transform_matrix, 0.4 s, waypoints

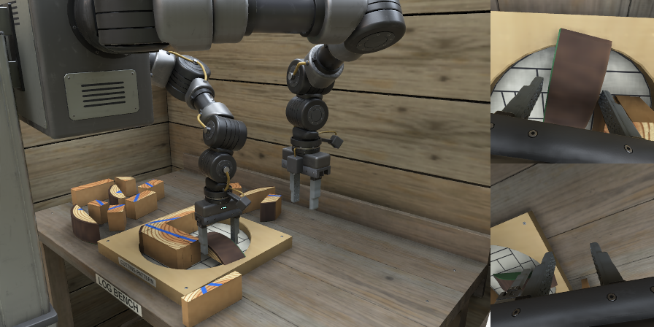R 485 -213 181, 0 0 -100, -1 -100 0, 50. L 348 -54 51, 0 0 -100, -100 6 0, 79. Base. Camera -213 -854 556, 60 74 -29, 77 -63 -1
right matrix: 1.000 -0.009 0.001 0.485 -0.009 -1.000 -0.001 -0.213 0.001 0.001 -1.000 0.181; gripper: 0.050
left matrix: -0.063 -0.998 -0.001 0.348 -0.998 0.063 0.005 -0.054 -0.004 0.001 -1.000 0.051; gripper: 0.079
base: 0.000 0.000 0.000

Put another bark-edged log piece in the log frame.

right matrix: 1.000 -0.009 0.001 0.484 -0.009 -1.000 0.000 -0.213 0.001 0.000 -1.000 0.181
left matrix: -0.063 -0.998 -0.002 0.348 -0.998 0.063 -0.004 -0.055 0.004 0.002 -1.000 0.051; gripper: 0.053
